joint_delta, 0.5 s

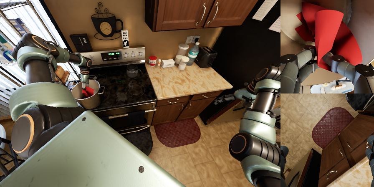R joints 58 0 57 0 -115 -90, 654 -239 1164, 0 0 -100, 0 100 0, 126, tips 0 -75 146, 12 74 147, -12 74 147. L joints -55 110 65 116 -66 22, 285 713 1070, -38 10 -92, -67 -71 20, 0, tips 0 1 140, 12 -8 145, -12 -8 145. Torso joints 887. Head 34 50. Camera 111 38 1644, 53 36 -77, 56 -83 0

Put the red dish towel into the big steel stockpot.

R501500497500501500500 L482467528494602496500t500479486i500523487m500522489
